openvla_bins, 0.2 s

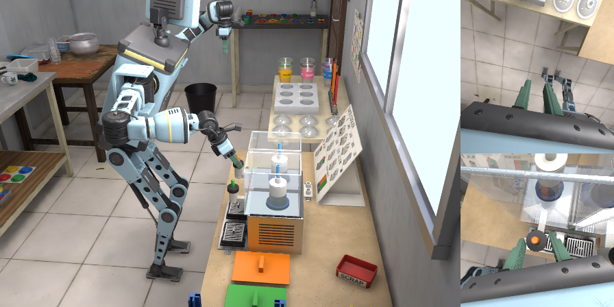R 26 31 1704, 52 67 53, 25 48 -84, 47. L -22 -522 2300, 3 87 50, -13 50 -86, 25. Base. Camera 1109, -3 -87 -50

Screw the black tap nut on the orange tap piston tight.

128 128 128 127 79 100 109 128 128 128 128 128 128 59 128 128 128
